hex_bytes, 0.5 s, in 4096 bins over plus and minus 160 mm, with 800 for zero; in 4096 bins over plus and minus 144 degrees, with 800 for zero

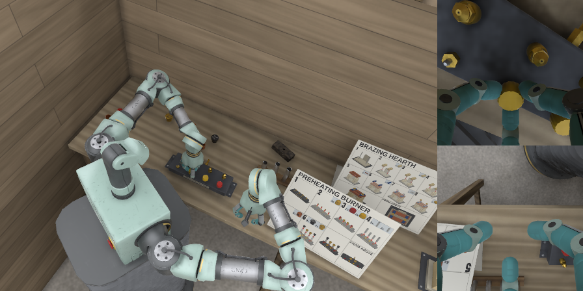R 222 1120 507, 0 100 0, -58 0 82, 41, tips 0 -29 147, 25 14 147, -25 14 147. L 11 1321 799, -1 100 1, 82 1 58, 20, tips 0 18 146, 15 -9 145, -15 -8 146. Base. Camera 2232, 8 81 58, 99 -10 0

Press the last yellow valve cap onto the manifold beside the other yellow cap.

800800800800800800B5B8008008008008008008008008007FA7F9829800800800F74800800800800800800800800800800800800
